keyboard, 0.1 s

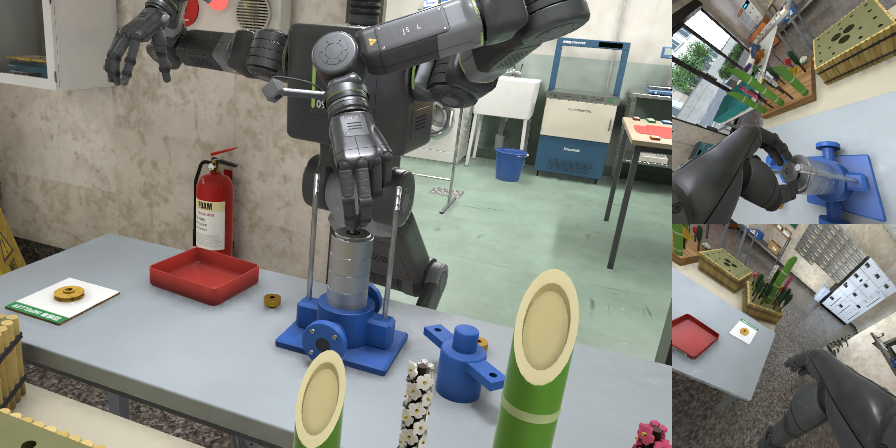R -377 132 1250, 0 100 0, -50 0 -86, 96, tips 15 -12 123, 21 106 124, 4 106 125, -13 107 122, -28 104 102. L 42 249 806, 16 99 3, -17 0 99, 29, tips 15 -24 124, 24 -68 125, 6 -69 125, -10 -40 62, -22 -39 56. Base. Camera 455, 2 31 95, 100 -7 0

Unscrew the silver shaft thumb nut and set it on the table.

L> w1 e12 x1 ring 0 0 1
